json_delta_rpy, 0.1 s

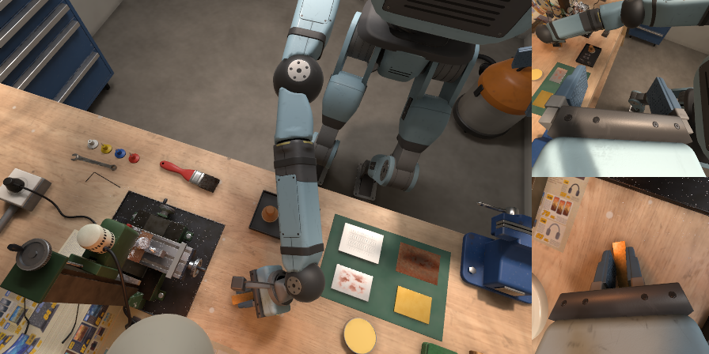R 861 -234 29, 35 -60 -72, -86 -51 0, 19. L 407 107 385, 20 -91 -37, -98 -21 -1, 94. Camera 880 -189 763, -39 -13 -91, -34 94 1

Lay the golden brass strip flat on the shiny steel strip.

{"right": {"position": {"x": 0.2, "y": -4.7, "z": 14.3}, "rotation": {"roll": -0.1, "pitch": 0.0, "yaw": 2.5}, "grip": 0.00}, "left": {"position": {"x": 0.0, "y": 0.2, "z": 0.0}}}
